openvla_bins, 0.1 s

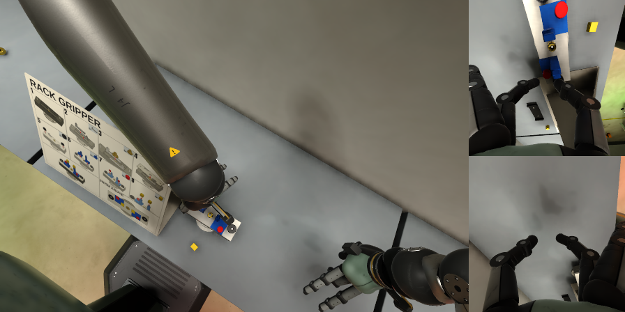R 253 261 554, -12 36 92, -72 61 -33, 30, tips 0 -25 145, 23 103 129, 0 23 147, -23 103 129. L -91 109 605, -16 29 94, -75 59 -31, 23, tips 0 21 145, 23 -102 130, 0 -20 147, -23 -100 131. Base. Camera 1582, 11 -36 -93

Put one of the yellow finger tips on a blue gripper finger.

128 128 128 128 128 128 60 128 128 128 128 128 128 128 128 128 128 128 128 129 126 124 128 128 128 53 128 128 128 128 128 128 128 128 128 128 128 128 128 128 128
